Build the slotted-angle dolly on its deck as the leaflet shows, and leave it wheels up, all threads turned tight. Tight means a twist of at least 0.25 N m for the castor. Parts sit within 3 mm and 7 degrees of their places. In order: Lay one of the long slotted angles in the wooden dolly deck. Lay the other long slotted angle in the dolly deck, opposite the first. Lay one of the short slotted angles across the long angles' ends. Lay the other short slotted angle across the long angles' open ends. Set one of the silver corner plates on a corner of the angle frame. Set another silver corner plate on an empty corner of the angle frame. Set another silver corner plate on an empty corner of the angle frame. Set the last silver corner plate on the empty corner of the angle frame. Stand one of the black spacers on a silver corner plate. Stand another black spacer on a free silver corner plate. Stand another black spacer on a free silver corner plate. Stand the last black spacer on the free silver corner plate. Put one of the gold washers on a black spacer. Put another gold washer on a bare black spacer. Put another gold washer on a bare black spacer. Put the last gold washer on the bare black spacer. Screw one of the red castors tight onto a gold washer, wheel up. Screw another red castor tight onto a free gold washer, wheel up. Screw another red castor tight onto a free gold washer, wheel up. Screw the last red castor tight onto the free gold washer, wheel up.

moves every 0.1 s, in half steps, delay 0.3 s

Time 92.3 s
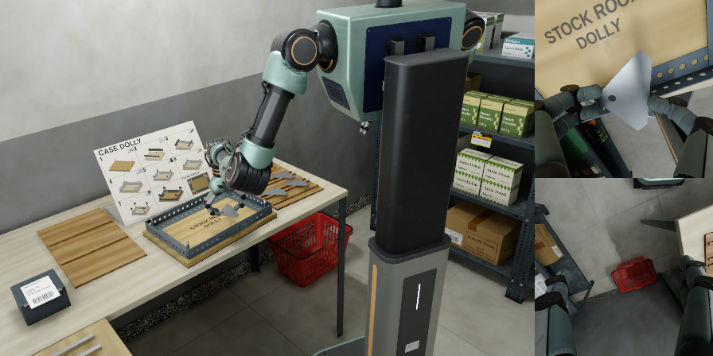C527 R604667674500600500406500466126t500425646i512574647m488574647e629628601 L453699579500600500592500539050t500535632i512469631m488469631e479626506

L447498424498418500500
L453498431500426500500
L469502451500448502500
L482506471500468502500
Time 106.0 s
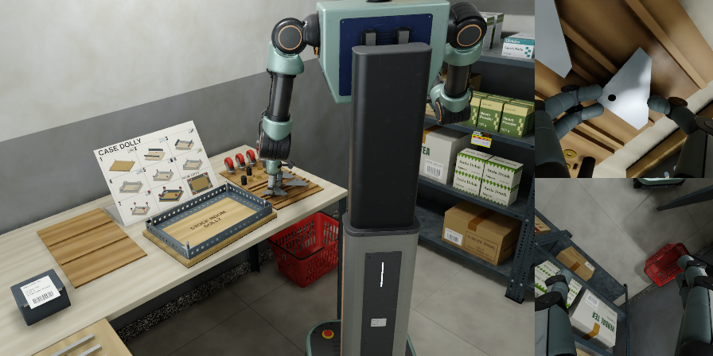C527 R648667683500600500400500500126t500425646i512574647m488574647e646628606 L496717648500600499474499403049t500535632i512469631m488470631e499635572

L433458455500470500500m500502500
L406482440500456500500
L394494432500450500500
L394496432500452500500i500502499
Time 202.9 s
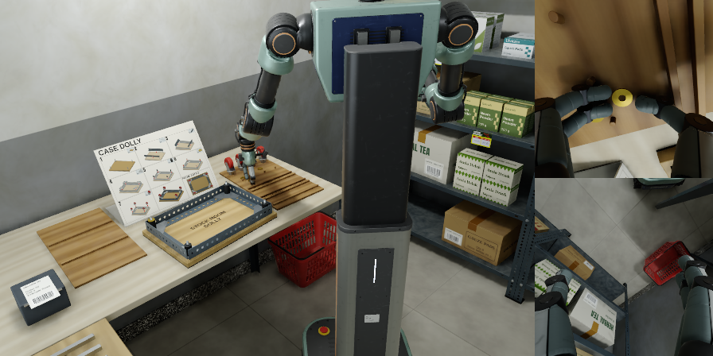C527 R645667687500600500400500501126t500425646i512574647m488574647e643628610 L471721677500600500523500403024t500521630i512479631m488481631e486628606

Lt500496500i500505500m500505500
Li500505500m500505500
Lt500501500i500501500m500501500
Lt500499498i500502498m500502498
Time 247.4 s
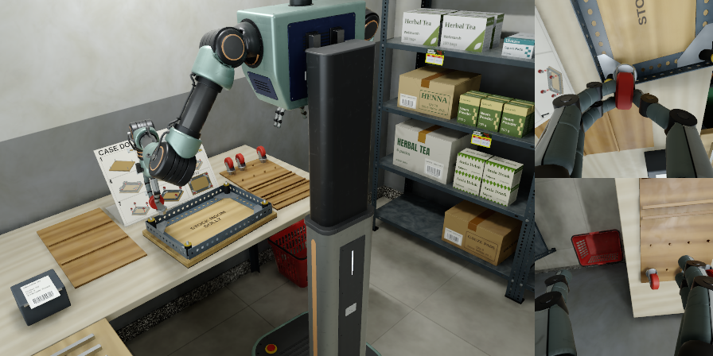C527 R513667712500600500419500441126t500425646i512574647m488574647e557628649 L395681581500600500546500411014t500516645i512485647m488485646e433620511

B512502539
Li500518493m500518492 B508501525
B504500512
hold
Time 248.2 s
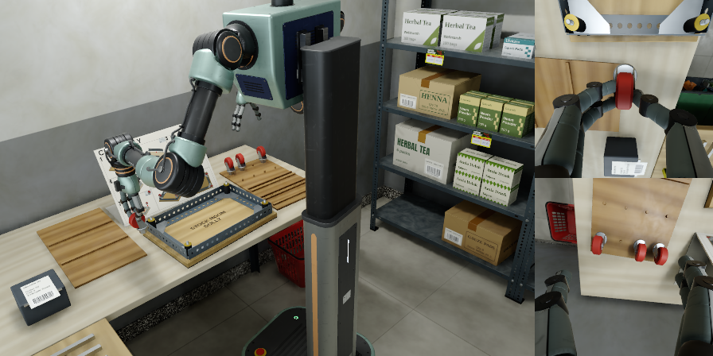C527 R471667711500600500435500424126t500425646i512574647m488574647e529628660 L386682556500600500565500424014t500516645i512485647m488485646e440620497

L532498486500488500500
L568498473500476500500
L600498459500468500500
L609496453500464500500
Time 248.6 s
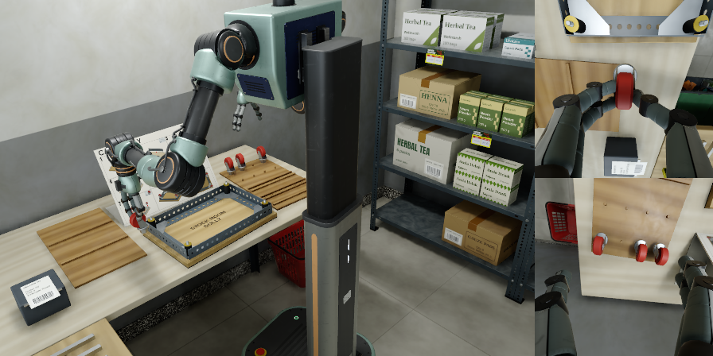C527 R472667712500600500435500424126t500425646i512574647m488574647e530628660 L387682556500600500565500424014t500516645i512485647m488485646e440620497

L611498453500462500500
L597500462500466500500
L570504473500476498500
L544508484500484498500
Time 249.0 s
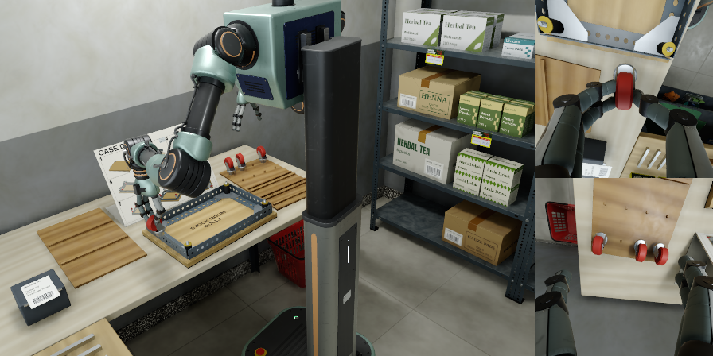C527 R472667712500600500435500424126t500425646i512574647m488574647e530628660 L405682549500600499580500439014t500516645i512485647m488485646e447611483

L519506492
hold
hold
hold
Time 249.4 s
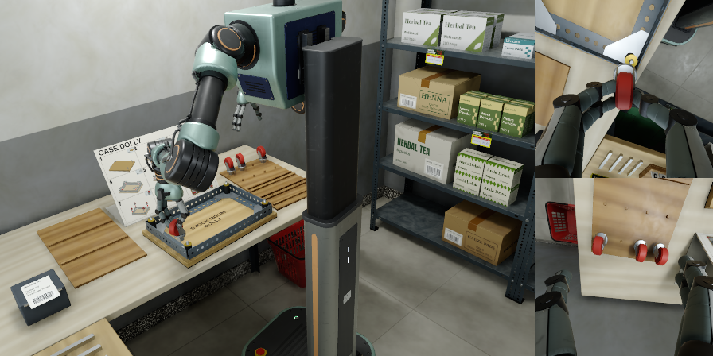C527 R472667712500600500435500424126t500425646i512574647m488574647e529627660 L420683543500600500590500455014t500516645i512485647m488485646e453603474

L511500506502500502500
L519502513
L521502512501500504500
L516502509
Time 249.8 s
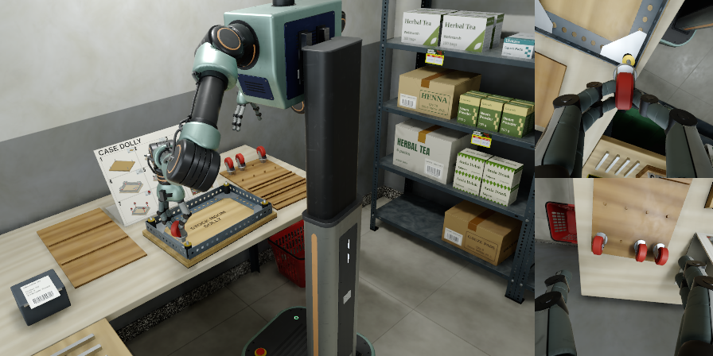C527 R472667712500600500435500424126t500425646i512574647m488574647e529628660 L421683543500600500590500456014t500516645i512485647m488485646e454603474

L509504504
L502504502
L502502500
hold
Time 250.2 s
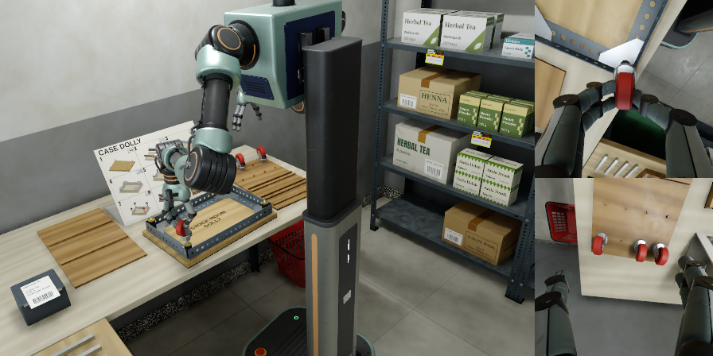C527 R472667712500600500435500424126t500425646i512574647m488574647e529628660 L424685545498600500590502456014t500516645i512485647m488485646e463609477

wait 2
L502498500
L502500498
L502502498
L502506498
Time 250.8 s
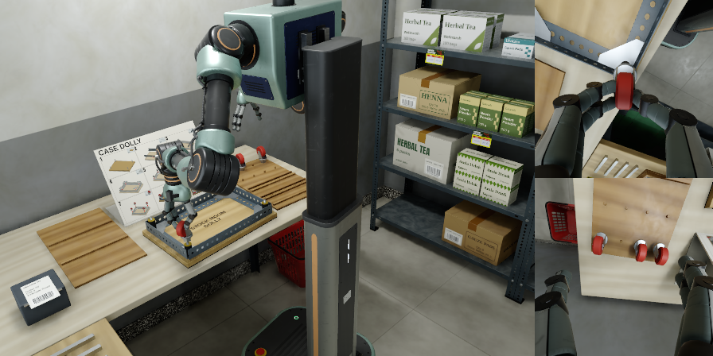C527 R472667712500600500435500424126t500425646i512574647m488574647e529628660 L424685545498600500590502456014t500516645i512485647m488485646e464609478

L502508500
L502508500
L502506500
hold
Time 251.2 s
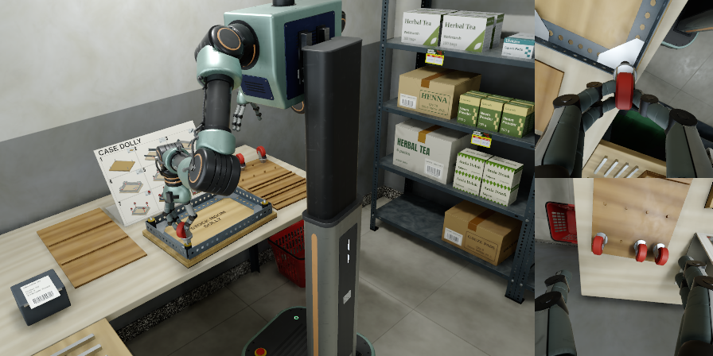C527 R472667712500600500435500424126t500425646i512574647m488574647e529628660 L424686545498600500590502456014t500516645i512485647m488485646e464610478

L502498500
hold
hold
hold
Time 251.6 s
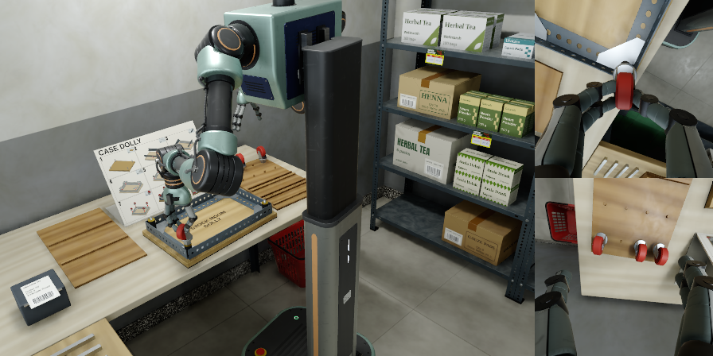C527 R472667712500600500435500424126t500425646i512574647m488574647e529627660 L424688545498600500590502456014t500516645i512485647m488485646e465611479

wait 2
L502498502500522500500t500482492i500515494m500515493
L501498504500548500500t500493497i500506498m500506498
L495498507500572500500t500501500i500499500m500499500
L492498510498588500500t500502500i500498500m500498500
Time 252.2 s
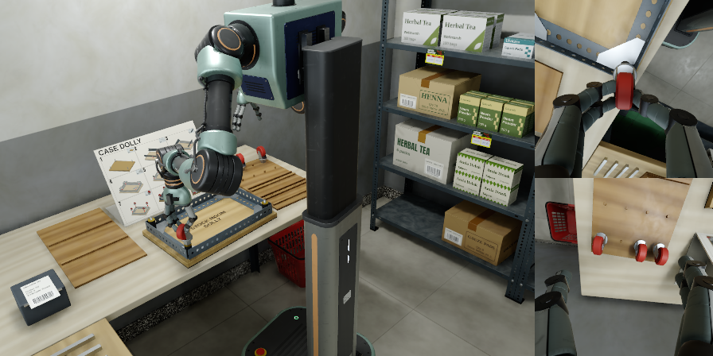C527 R472667712500600500435500424126t500425646i512574647m488574647e529628660 L424688545498600500589502455014t500516645i512485647m488485646e465611478

L492498514498604500500t500503500i500497500m500496500
L493498518498610498500t500503500i500496500m500495500
L493498520500610498500t500510500i500488500m500488500
L498500521500610500500t500517499i500484500m500484500
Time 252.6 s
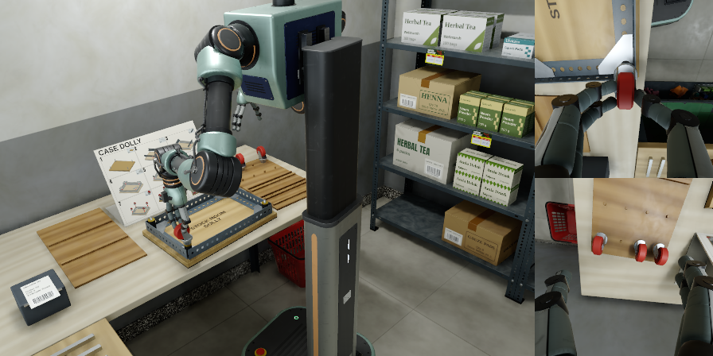C527 R472667712500600500435500424126t500425646i512574647m488574647e529627660 L422688546499600501552501415019t500520646i512484647m488484646e465612480

L506500521500612500500t500517499
L514500522500610500500t500513498
L520498519500610500500
L523498514500610502500
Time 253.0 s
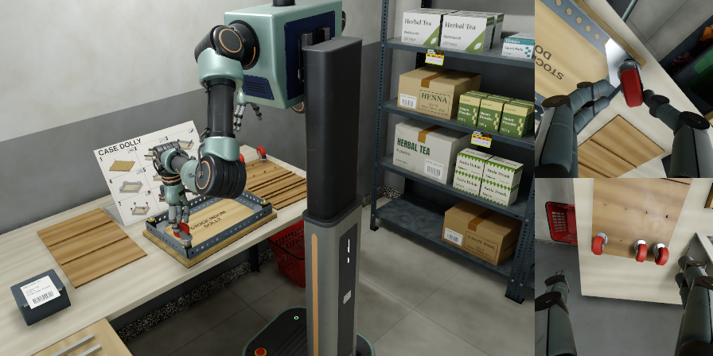C527 R472667712500600500435500424126t500425646i512574647m488574647e529627660 L422688550500600500475500403045t500534646i512472647m488472647e466617485

L526500507500610502500t500498500
L531502500500610500500t500496500
L531500494500610500500t500494501
L530500488500604500500t500492501
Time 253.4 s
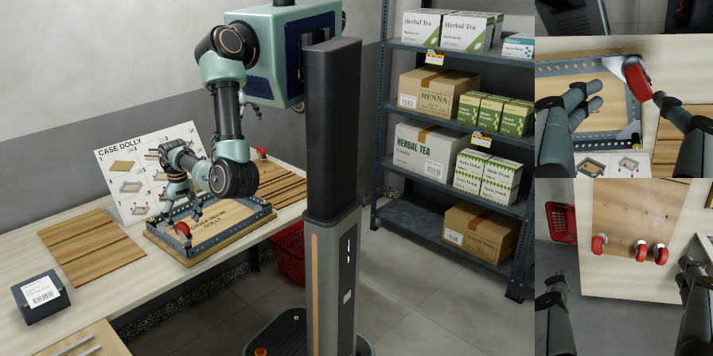C527 R472667712500600500435500424126t500425646i512574647m488574647e529628660 L425688554500600500413500451062t500545644i512466647m488466646e473621491

L536500485500584500500t500491501
L541502482500558500500t500491501
L548502475500520498500t500491500
L550502464498488498500t500492500
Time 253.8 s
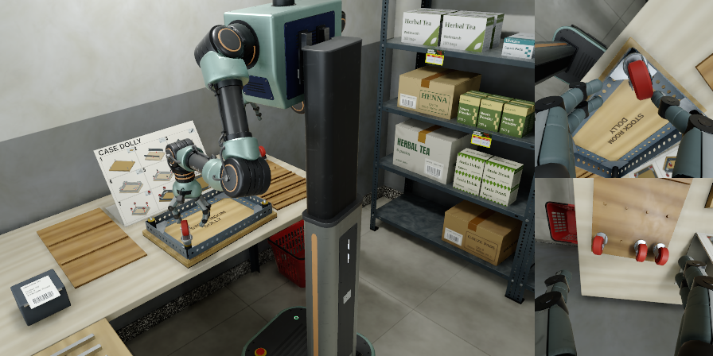C527 R472667712500600500435500424126t500425646i512574647m488574647e529628660 L431688553500600501403500525059t500542645i512466647m488466646e480621491

L532500453500462500500t500494500
L509500448500450500500
L474500456500444500500
L445500478500442500500t500500499
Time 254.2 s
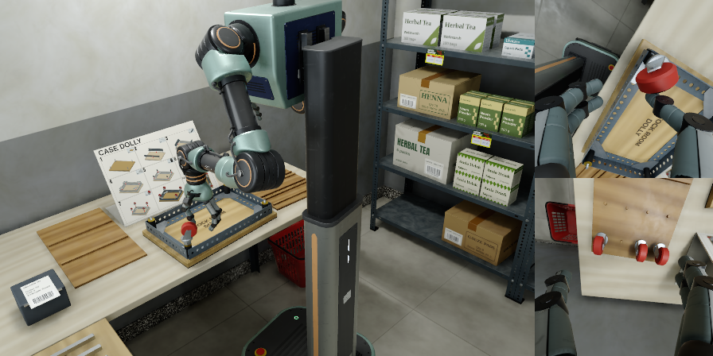C527 R472667712500600500435500424126t500425646i512574647m488574647e529628660 L440688548500600500406500533052t500535646i512466647m488466646e489616488

L431500513500442500500t500503500
L435500545500442500500t500505500
L460498572500444500500t500506501
L490498587500444500500t500506500
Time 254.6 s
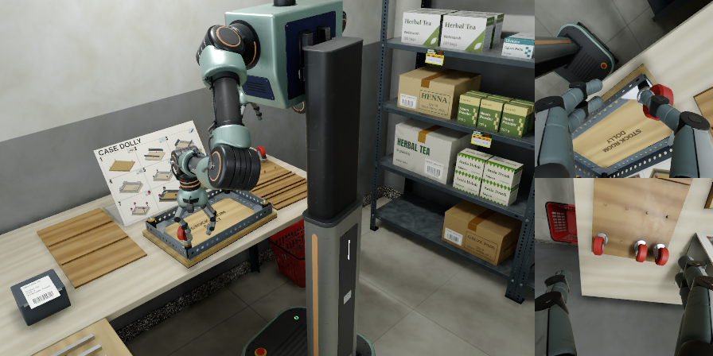C527 R472667711500600500435500424126t500425646i512574647m488574647e529627660 L434688541500600500400500494046t500529645i512466647m488466646e475607476

L525498579500444500500t500505500
L547498558500444500500
L557498520500444500500
L550500485500444500500t500498500
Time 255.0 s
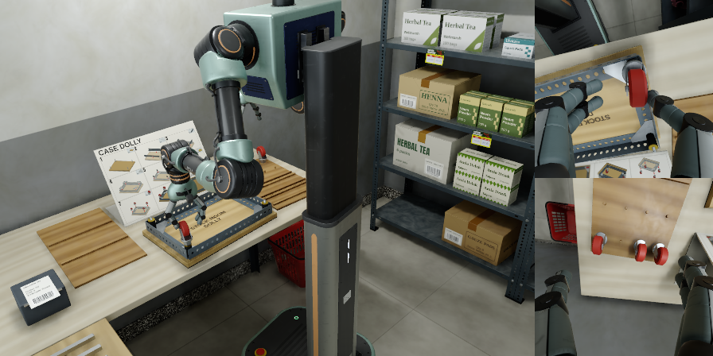C527 R472667712500600500435500424126t500425646i512574647m488574647e529627660 L427688555500600500411500454053t500536645i512466647m488466646e476621491

L526500454500444500500t500497500
L495500442502444500500t500498501
L457502445502444500500
L430502462500444500500
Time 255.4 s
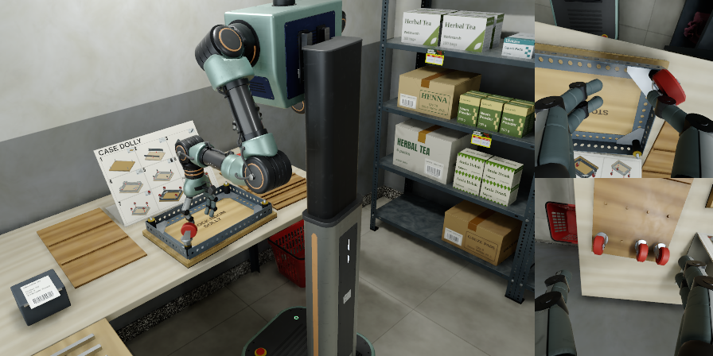C527 R472667712500600500435500424126t500425646i512574647m488574647e529628660 L438688557500600500441500420053t500536645i512466647m488466646e493623500

L416500497500444500500
L418500529500444500500
L445500555500446500500t500502500
L474498568500444500500t500501500
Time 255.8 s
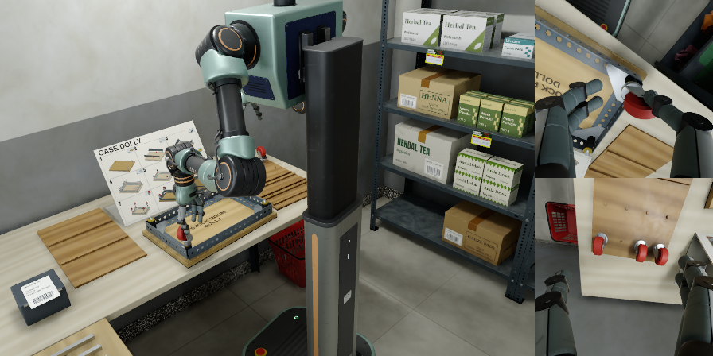C527 R472667711500600500435500424126t500425646i512574647m488574647e529627660 L428689549500600500473500404051t500534646i512466647m488466646e477617486

L513498561500444500500
L540498539500444502500t500497499
L555500502502442500500
L551498466502442500500
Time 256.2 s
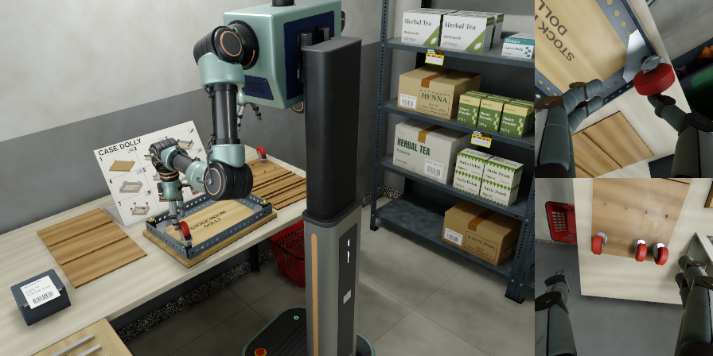C527 R472667712500600500435500424126t500425646i512574647m488574647e529628660 L418689561500600500518500402055t500538646i512466647m488466646e472628502

L526500434500444500500
L495502420500444500500
L462502424500444500500t500502501
L437500443500444500500
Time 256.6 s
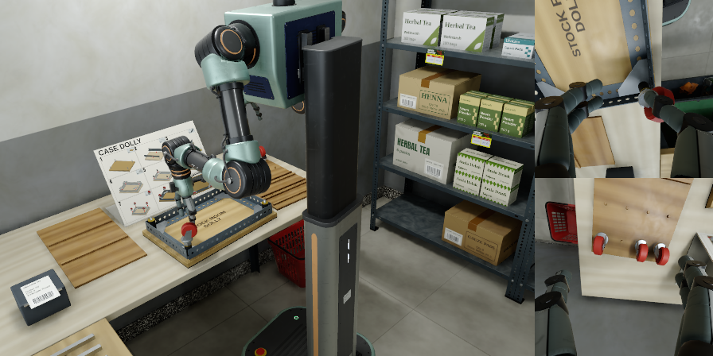C527 R472667712500600500435500424126t500425646i512574647m488574647e529628660 L427688559500600500552500414051t500534645i512466647m488466646e480627502

L424500475500444500500t500502501
L426500508500444500500
L454498537500444500500
L483498552500442502500t500497500
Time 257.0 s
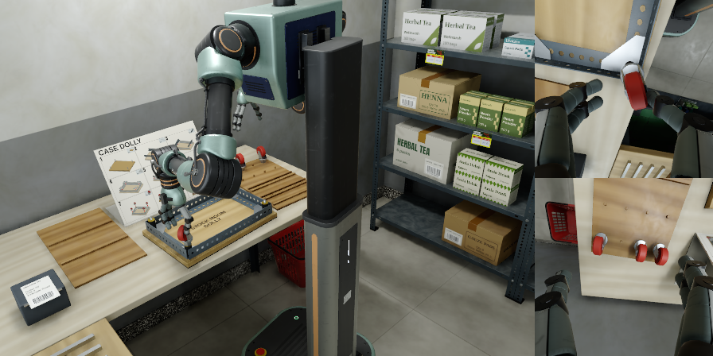C527 R472667711500600500435500424126t500425646i512574647m488574647e529627660 L419689546500600500581500442053t500536646i512466647m488466646e464614482

L525498546502444502500
L554498527500444502500
L570498491500444500500t500501500
L568498461500444500500
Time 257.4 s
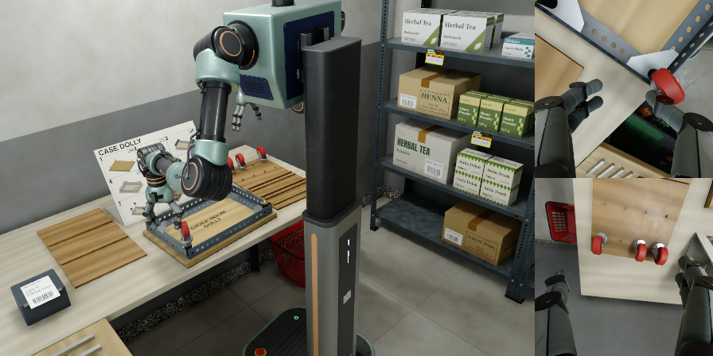C527 R471667712500600500435500424126t500425646i512574647m488574647e529628660 L410689553500600500598500479052t500535646i512466647m488466646e458619489

L548500438500448500500
L526502430500454500500t500503500
L503500440500464500500
L495498462500474500500
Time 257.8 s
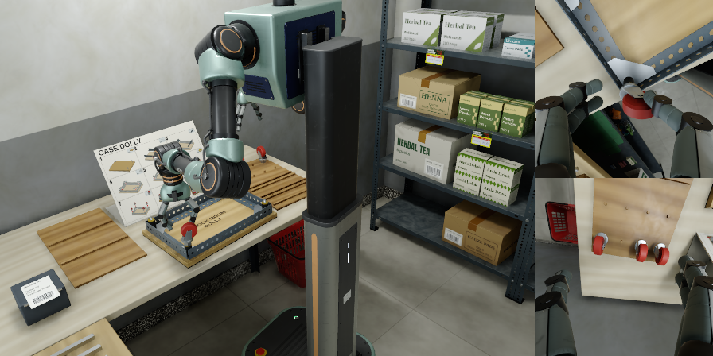C527 R472667712500600500435500424126t500425646i512574647m488574647e530628660 L423689550500600500598500519051t500534646i512466647m488466646e469619488

L503496495500486500500
L517494523
L520492531t500498499
L514494520500500500500t500499500
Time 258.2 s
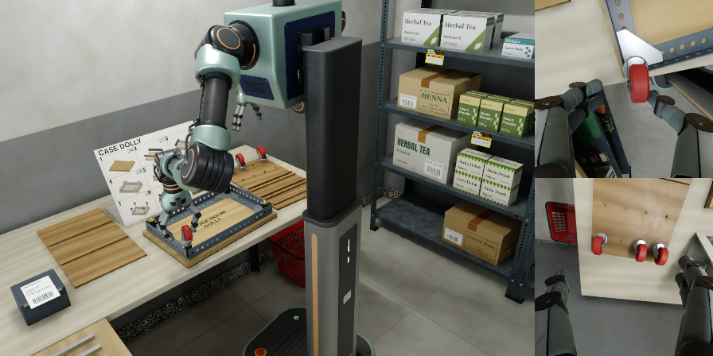C527 R472667712500600500435500424126t500425646i512574647m488574647e529627660 L424689540500600500591500542054t500537646i512466647m488466646e461606474

L508498509t500499500
L502500502
hold
hold
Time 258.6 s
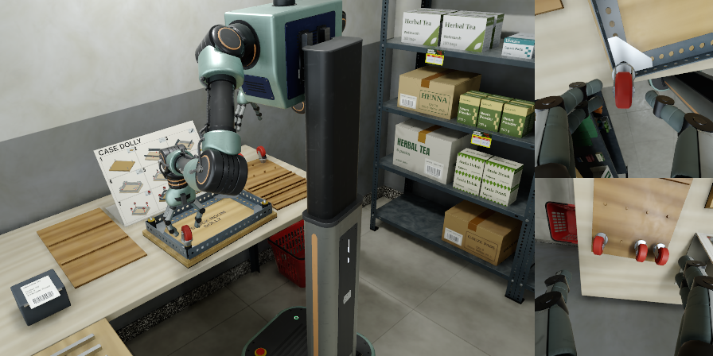C527 R472667712500600500435500424126t500425646i512574647m488574647e529628660 L427688545500600500590500543053t500536645i512466647m488466646e468612479

L502498498500502500500t500496500i500505500m500504500
L501496496t500488500i500512500m500512500
L499498496500502500500t500488500i500513500
L500498498500502500500t500488500i500513500m500512500
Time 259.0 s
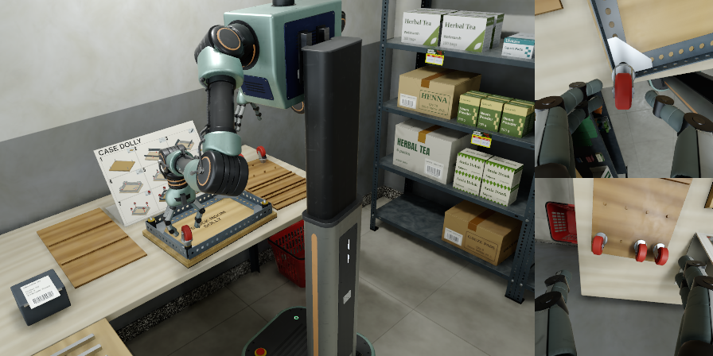C527 R472667712500600500435500424126t500425646i512574647m488574647e529628660 L427688545500600500590500543052t500535645i512466647m488466646e468612480

L500498498500502500500t500488500i500513500m500512500
L502498500500502500500t500488500i500508500m500512500
L502500500500502500500t500495500i500506500m500505500
L502500498500502500500t500501499i500502499m500505500
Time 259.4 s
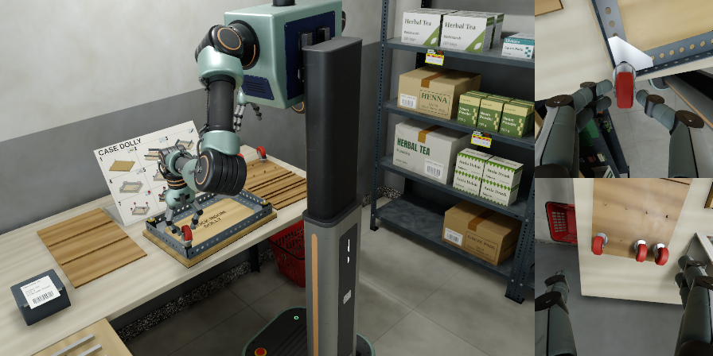C527 R472667712500600500435500424126t500425646i512574647m488574647e529628660 L426688545500600500591500541027t500522646i512480647m488478647e467611479

L500500498500504500500t500493497i500507497m500504498
Lt500484494i500513495m500509496
L502498500500502500500t500476490i500517493m500514494
L502498500500506500500t500474488i500519492m500516493
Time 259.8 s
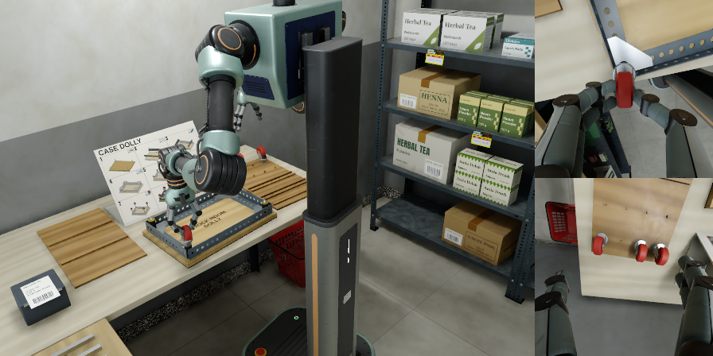C527 R472667712500600500435500424126t500425646i512574647m488574647e529627660 L426688544500600500592500539018t500519646i512484648m488485647e467611479

L500498498500522500500
L497498496500540500500t500476488
L495498497500564500500t500477489
L491498498500584500500
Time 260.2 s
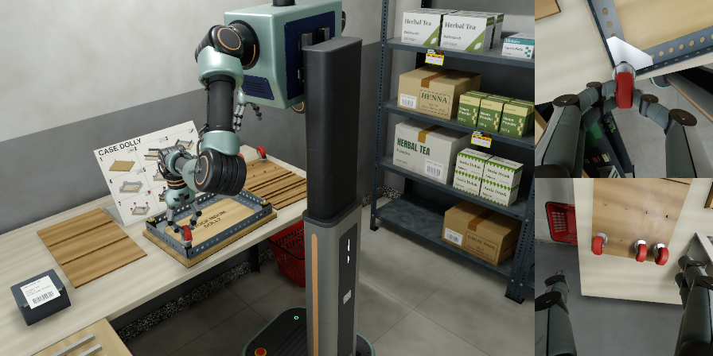C527 R472667712500600500435500424126t500425646i512574647m488574647e529628660 L426688545501600500594500535014t500517646i512485647m488486646e467611479

L492498499502594500500
L492498501502594502500
L492498503500594502500
L493498505500596500500
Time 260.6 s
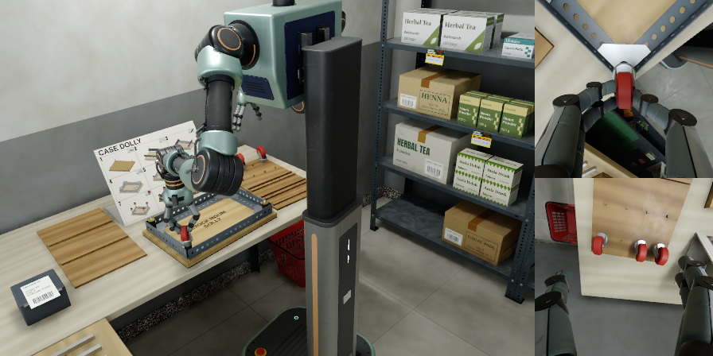C527 R472667712500600500435500424126t500425646i512574647m488574647e529628660 L424688544501600500597499477014t500517646i512485647m488486646e465611479

L495498505500596500500
L495498507500598500500
L498498509500598500500
L499498508500594500500
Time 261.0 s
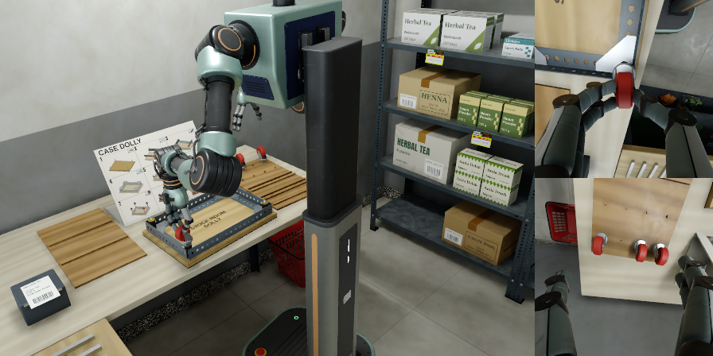C527 R472667712500600500435500424126t500425646i512574647m488574647e529628660 L423688545500600500567500426014t500517646i512485647m488486646e465612480

L501498508500584500500
L501498506500574500500
L503498506500570500500
L503498506500566500500
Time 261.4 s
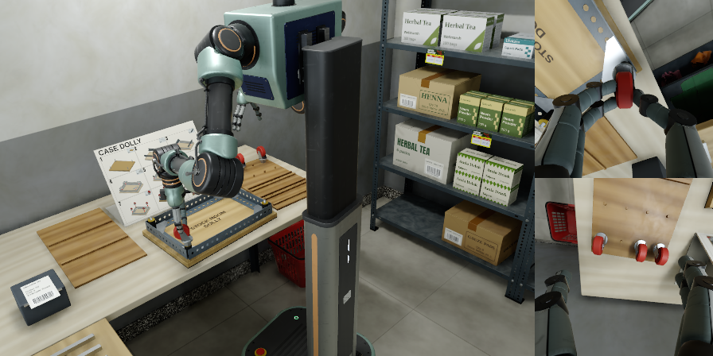C527 R472667712500600500435500424126t500425646i512574647m488574647e529628660 L422688547500600500505500400014t500517646i512485647m488486646e465614482

L505498505500568500500
L505498505500570500500t500478490m500515494
L507498505500568500500
L507498505500568500500
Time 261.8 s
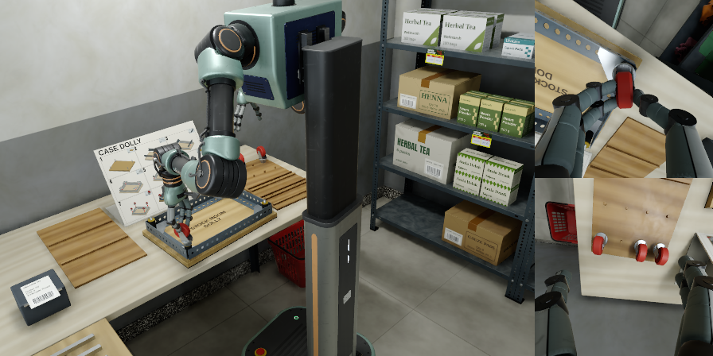C527 R472667712500600500435500424126t500425646i512574647m488574647e529628660 L422688549500600500456500410014t500517646i512484647m488486646e467616484

L509498502502568500500
L509498502502564500500
L508498501500552500500
L506498501500534500500m500513495
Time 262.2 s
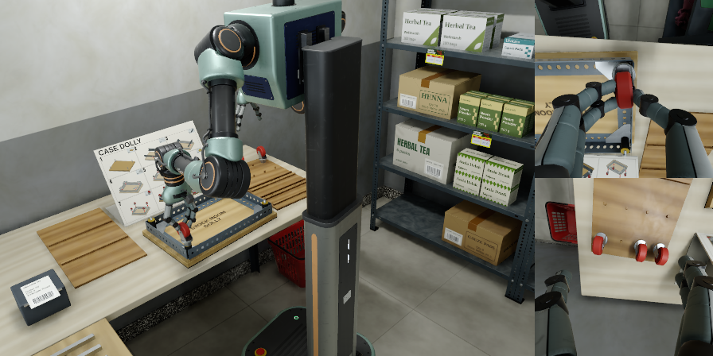C527 R472667712500600500435500424126t500425646i512574647m488574647e529628660 L423688550501600500420500441014t500517646i512484647m488487646e469618486

L506498501500526502500
L506498501500526502500
L502498500500498500500
hold
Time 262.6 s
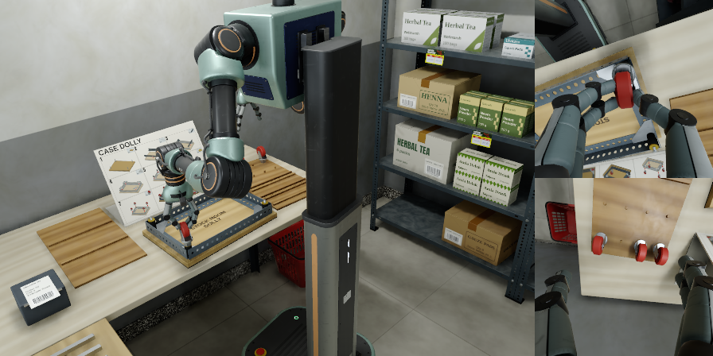C527 R472667712500600500435500424126t500425646i512574647m488574647e529628660 L424688550501600500405500469015t500517646i512483647m488488646e470618486

hold
hold
hold
R505504503500526500500t500502500i500498500m500498500 Lt500481491i500517493m500511495
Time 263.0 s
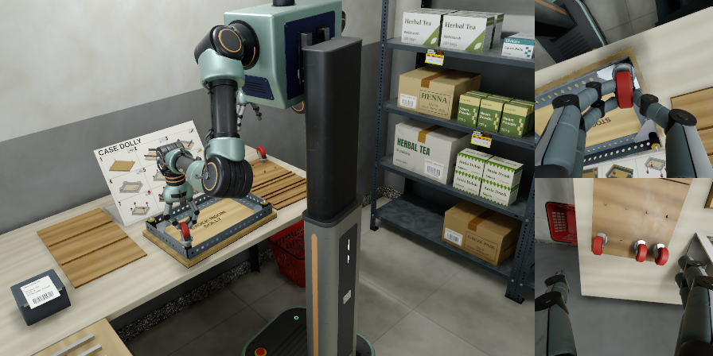C527 R472667712500600500435500424126t500425646i512574647m488574647e529628660 L424688550500600500405500469015t500517646i512484647m488487646e470618486

R507512507500554500500t500511500i500489500m500489500 Lt500492497i500507498m500505498
R512518510500574500500t500512500i500488500m500488500 Lt500501500i500499500m500499500
R512522510500588500500t500511500i500489500m500489500 Lt500502500i500498500m500498500
R512522510500592500500t500508499i500490499m500490499 Lt500503500i500497500m500497500
R512522512500596500500t500506500i500489500m500489500 Lt500503500i500496500m500496500
